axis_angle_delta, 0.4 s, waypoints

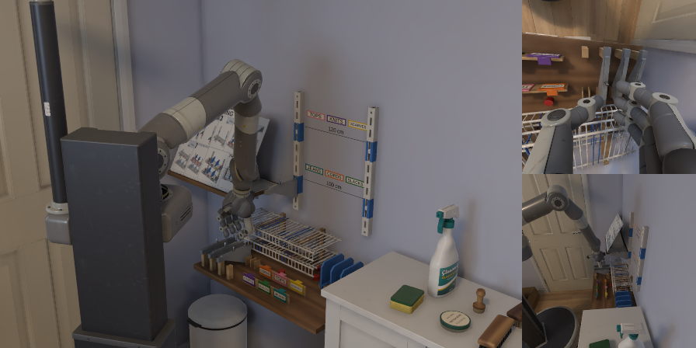R 652 -62 151, 24 18 -95, 45 85 27, 18, tips 0 -22 175, 30 20 178, 0 19 178, -30 20 178. Base. Camera -1366 -697 1131, 91 25 -34, 26 -97 0

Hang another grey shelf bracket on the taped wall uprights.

position: 1.1 0.4 -5.0; rotation: -0.60 -0.48 -0.64 1.2; gripper: 1.8; thumb: 0.0 0.1 0.0; index: 0.0 -0.1 0.0; middle: 0.0 0.0 0.0; ring: 0.0 -0.1 0.0
base: 0.0 0.0 0.0
